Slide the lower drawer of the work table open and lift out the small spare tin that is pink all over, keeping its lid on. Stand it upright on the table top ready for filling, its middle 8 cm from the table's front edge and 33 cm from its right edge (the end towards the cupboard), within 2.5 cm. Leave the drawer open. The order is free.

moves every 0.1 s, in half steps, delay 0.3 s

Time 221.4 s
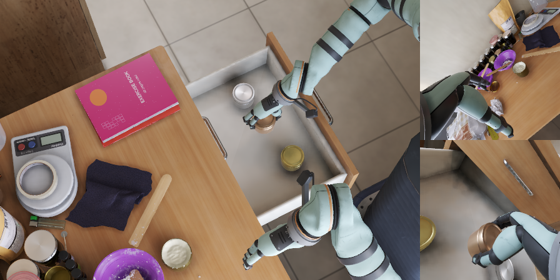C569 R516920423500600500404500470051t513506605i518569606m503570605e589843475 L515825320501600500589499545081t513510603i518411604m503411605e582817284

R482402464
R482404464e451466505
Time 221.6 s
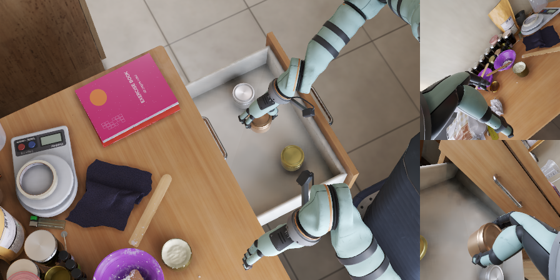C569 R513909419500600500405500470051t513506605i518569606m503570606e585840476 L515825320501600500589499545081t513510603i518411604m503411605e582817284

R482404462
R480404460
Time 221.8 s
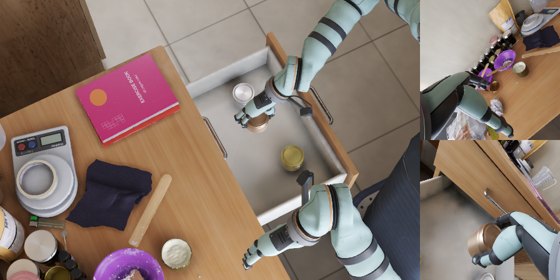C569 R512901416500600500404500470051t513506605i518569606m503570606e583839477 L515825320501600500589499545081t513510603i518411604m503411605e582817284

R478406462
R478412462
